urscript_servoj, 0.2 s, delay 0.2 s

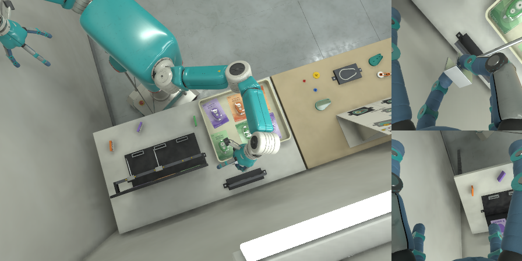R joints 148 41 -83 67 141 -116 -21, 332 -69 497, 0 0 -100, 0 100 0, 126, tips 0 -73 123, 72 0 123, 0 72 123, -72 0 123. L joints 80 147 -71 77 124 -98 18, 130 719 334, 35 0 -94, -47 -86 -18, 11, tips 0 13 122, 76 0 122, 0 -11 121, -75 0 122. Torso joints 336. Base. Camera 243 604 1201, -11 -10 -99, -67 74 0
servoj([2.5793, 0.7232, -1.4482, 1.1645, 2.4692, -2.0189, -0.3712]) # right
rq_move(0) # right
set_thumb([0.000, -0.073, 0.123]) # right
set_index([0.072, 0.000, 0.123]) # right
set_middle([0.000, 0.072, 0.123]) # right
set_ring([-0.072, 0.000, 0.123]) # right
servoj([1.3928, 2.5633, -1.2372, 1.3403, 2.1670, -1.7055, 0.3061]) # left
rq_move(233) # left
set_thumb([0.000, 0.013, 0.122]) # left
set_index([0.076, 0.000, 0.122]) # left
set_middle([0.000, -0.011, 0.121]) # left
set_ring([-0.075, 0.000, 0.122]) # left
set_torso([0.336])
set_base([0.000, 0.000, 0.0000])

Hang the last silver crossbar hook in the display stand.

servoj([2.5802, 0.7226, -1.4480, 1.1622, 2.4691, -2.0200, -0.3717]) # right
servoj([1.7397, 2.5652, -1.0170, 1.7066, 1.9208, -1.9540, 0.7951]) # left
rq_move(255) # left
set_thumb([0.000, -0.015, 0.100]) # left
set_middle([0.000, 0.023, 0.090]) # left
set_base([0.000, 0.000, 0.0001])
